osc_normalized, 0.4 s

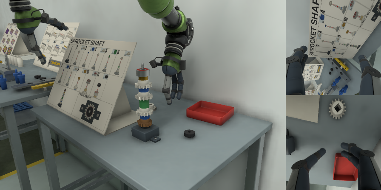R 539 -178 69, 2 -1 -100, 100 0 2, 38, tips 0 -28 146, 12 27 147, -12 27 146. L 403 220 263, 69 0 -72, -72 0 -69, 126, tips 0 75 145, 12 -74 147, -12 -74 147. Base. Camera -205 -493 350, 82 48 -32, 49 -87 -4

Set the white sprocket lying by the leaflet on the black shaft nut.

[0.077, 0.153, -0.014, 0.005, 0.002, -0.736, 0.40, 0.000, 0.000, 0.000, 0.000, 0.000, 0.000, 0.000, 0.000, 0.000, 0.000, 0.000, 0.000, 0.000, 0.000, 0.000, -1.00, 0.000, 0.000, 0.000, 0.000, 0.000, 0.000, 0.000, 0.000, 0.000, 0.000, 0.000, 0.000]
